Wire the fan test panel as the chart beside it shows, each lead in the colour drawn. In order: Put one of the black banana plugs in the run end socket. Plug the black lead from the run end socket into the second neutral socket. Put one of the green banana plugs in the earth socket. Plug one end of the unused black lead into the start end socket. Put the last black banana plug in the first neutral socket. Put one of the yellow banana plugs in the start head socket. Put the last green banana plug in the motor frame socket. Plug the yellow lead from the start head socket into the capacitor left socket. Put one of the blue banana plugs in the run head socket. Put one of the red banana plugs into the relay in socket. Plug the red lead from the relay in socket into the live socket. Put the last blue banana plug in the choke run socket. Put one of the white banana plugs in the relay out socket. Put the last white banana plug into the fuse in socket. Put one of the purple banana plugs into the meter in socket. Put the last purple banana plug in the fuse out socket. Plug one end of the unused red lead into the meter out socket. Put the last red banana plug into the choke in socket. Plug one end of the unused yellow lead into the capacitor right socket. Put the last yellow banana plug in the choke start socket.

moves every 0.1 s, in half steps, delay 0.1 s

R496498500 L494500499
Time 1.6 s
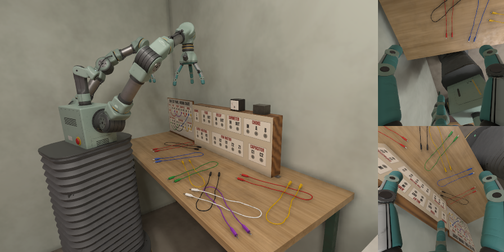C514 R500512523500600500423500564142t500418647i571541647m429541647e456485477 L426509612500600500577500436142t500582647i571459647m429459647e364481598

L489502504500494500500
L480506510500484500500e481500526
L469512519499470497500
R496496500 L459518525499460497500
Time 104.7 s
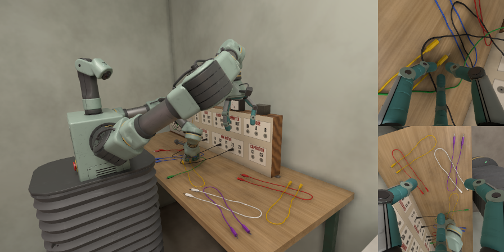C514 R538547430507600499402507519095t500444646i548528647m453528647e507509369 L494621532489578562487437577019t500518647i515491647m485492647e457545544

L496532509
L497530501
L498522499
Lm499498501
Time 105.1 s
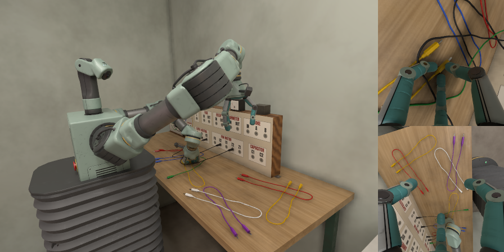C514 R538547430507600499402507519095t500444646i548528647m453528647e507509369 L494626535489578562487437577017t500518647i515494646m486493646e457549545

Lm499495501
Li501494502m499494502
Li501493502m498493502
Li502492502m498492503
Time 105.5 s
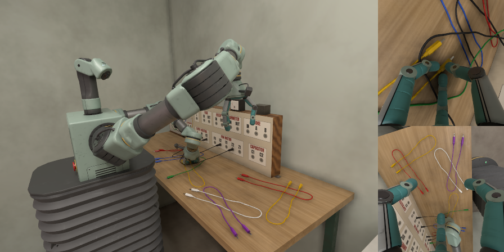C514 R538547430507600499402507519095t500444646i548528647m453528647e507509369 L494627535489578562486437577015t500518647i515497645m486496645e457550545

Li481506489m518506490
Li480506488m519507488
Li484506491m515506490
Lt500498500i489502495m510501495
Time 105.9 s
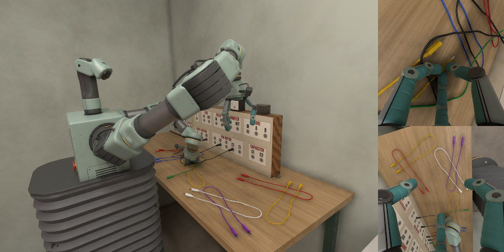C514 R538547430507600498402507519095t500444646i548528647m453528647e507509370 L494628535489578562487437577007t500518647i508500641m492500641e457551545

Lt500497499m510499495
Lm510499496
hold
Li490502495
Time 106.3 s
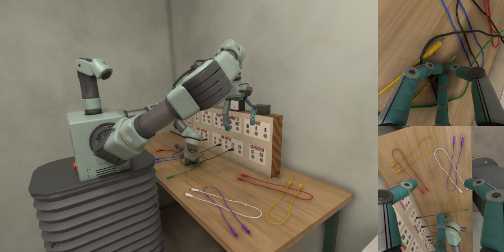C514 R538547430507600499402507519095t500444646i548528647m453528647e507509369 L494628535489578562487437577007t500518647i508500642m492500641e457551545

Lm509499496
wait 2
L496490500
L496478500500502500500
L496458500500512500500
L498440499498522499500m511502494
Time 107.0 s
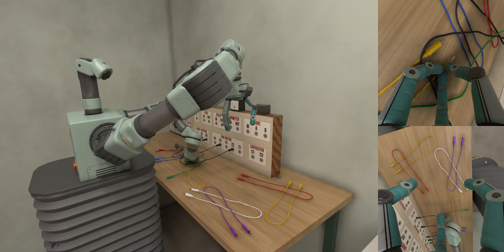C514 R538547430507600499402507519095t500444646i548528647m453528647e507509369 L493627535489578562487437577006t500517646i508500642m492499642e457550545

L503422495498534499500t500499500m512503493
L513414491498542499500m513503493
L541418475500548500500
L568432459500550500500
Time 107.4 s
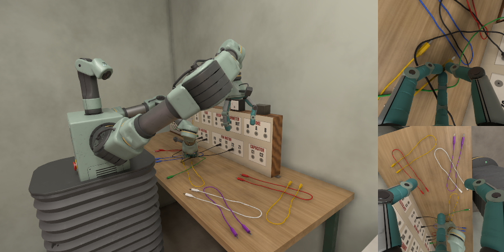C514 R538547430507600499402507519095t500444646i548528647m453528647e507509369 L495616534500578562499438578006t500517647i508500642m492499642e454540547

L592450446500550500500i489502494
L601462439498550499500
L606470439498550499500
L606474439498550499500
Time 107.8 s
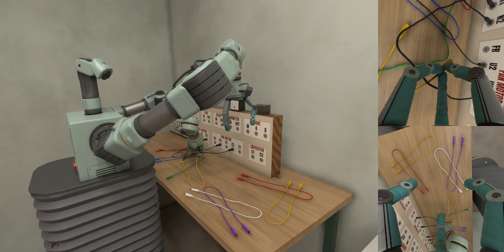C514 R538547430507600499402507519095t500444646i548528647m453528647e507509369 L508607527517579560521438576006t500517647i509500642m493499642e456534542

L608478440498550499500
L609482443498552499500
L612488449498552499500
L613498458498552499500
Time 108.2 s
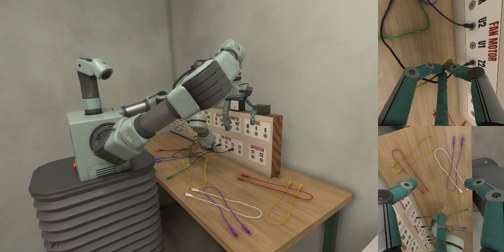C514 R538547430507600499402507519095t500444646i548528647m453528647e507509369 L527604516532579552542439567006t500517647i509500642m493499642e461535534

L598514480500550500500
L577526501500550500500
L552532516498546499500
L535528521499538497500
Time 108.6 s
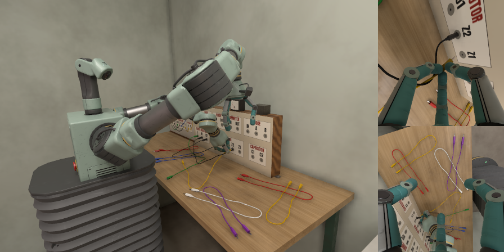C514 R538547430507600499402507519095t500444646i548528647m453528647e507509369 L545605511545580540560440553006t500517647i509500642m493499642e464541530

L517518515499526497500
hold
hold
L497498501
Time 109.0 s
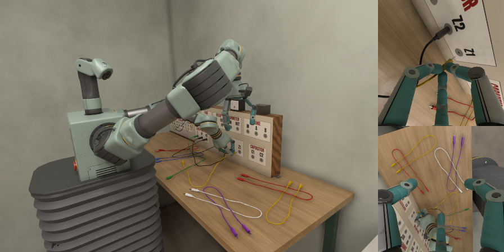C514 R538547430507600498402507519095t500444646i548528647m453528647e507509369 L549609513552580531568440542006t500517647i509500642m493499642e462546534

hold
hold
hold
hold
L495498502
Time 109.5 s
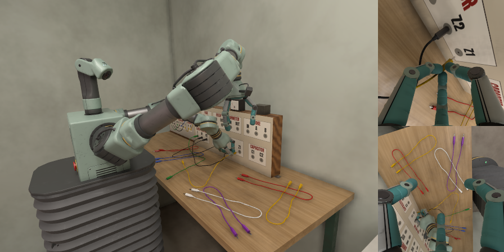C514 R538547430507600499402507519095t500444646i548528647m453528647e507509369 L550609513552580531568440541006t500517647i509500642m493499642e462546535

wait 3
L505500504502496496500
L511502505505494494500
L514502507505494494500
L512500508
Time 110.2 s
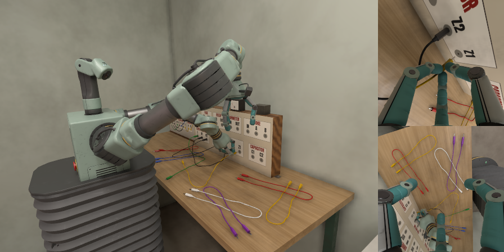C514 R538547430507600498402507519095t500444646i548528647m453528647e507509369 L550610514553579533567438542006t500517647i509500642m493499642e463547534

L511498510
L511496510
L511496510
L511494510
